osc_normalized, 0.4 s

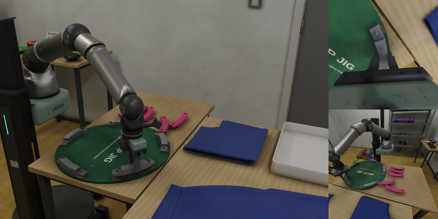R -208 -627 32, 0 0 -100, -59 -81 0, 25. Camera -1066 -1135 685, 83 38 -41, 42 -91 0

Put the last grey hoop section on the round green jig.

[0.006, 0.001, -0.042, 0.000, 0.000, 0.000, 0.99]
